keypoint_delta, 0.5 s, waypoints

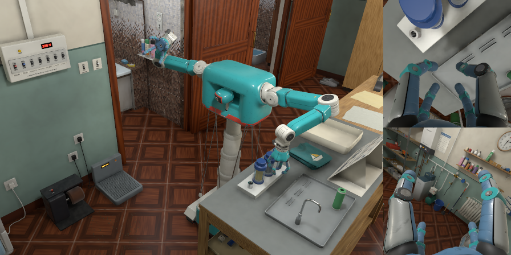R -192 550 1735, -32 7 -94, -89 33 33, 126, tips 0 -73 123, 72 0 123, 0 72 123, -72 0 123. L 446 981 1224, 0 100 1, 61 -1 80, 46, tips 0 30 123, 30 0 123, 0 -29 123, -29 0 123. Base. Camera 1996, 1 52 85, 100 -2 0

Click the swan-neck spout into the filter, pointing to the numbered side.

R500500500m500500500 L574499360467500517535501482t500499500i499500500m500500500r500500500
